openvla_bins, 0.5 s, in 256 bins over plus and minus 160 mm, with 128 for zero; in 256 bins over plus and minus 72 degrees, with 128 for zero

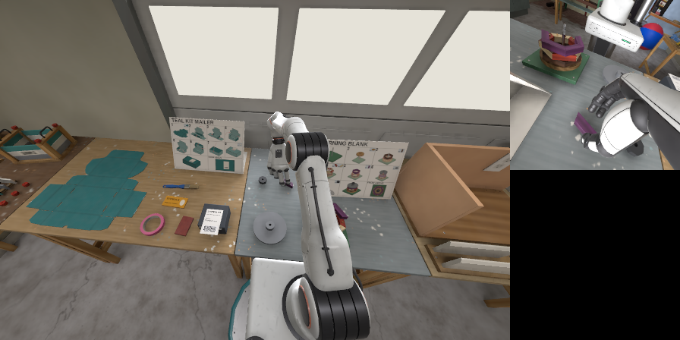R 171 37 941, 26 64 72, -19 77 -62, 46, tips 21 33 177, 33 100 178, 9 100 178, -14 57 94, -30 55 84. Base. Camera 799, 0 -65 -76

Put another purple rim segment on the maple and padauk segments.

128 145 143 129 124 125 87 128 128 128 128 128 128 128 128 128 128 128 128 128 128 128 128 128 128
